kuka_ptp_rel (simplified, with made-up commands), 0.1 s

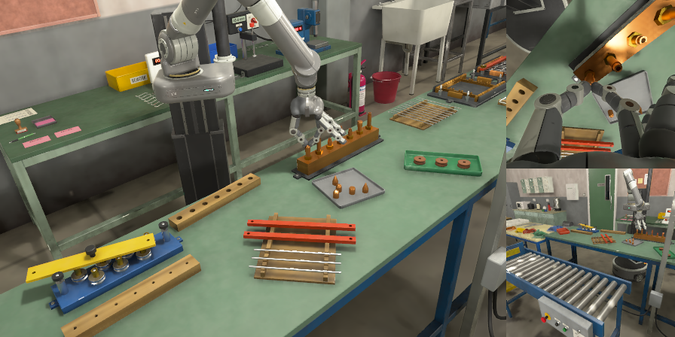R joints -34 45 35 117 -57 39 12, 271 424 131, 0 1 -100, 17 99 1, 0, tips 0 -11 176, 30 125 157, 0 10 179, -30 121 160. Torso joints 932. Base. Camera 1590 191 801, -87 2 -50, 7 99 -9

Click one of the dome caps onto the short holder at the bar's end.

PTP_REL {A1 -0.16, A2 0.21, A3 -0.19, A4 -0.07, A5 -0.13, A6 -0.19, A7 0.21}
SET_index({index_x 0.0, index_y -1.4, index_z 1.4})
SET_ring({ring_x 0.0, ring_y -1.1, ring_z 0.6})
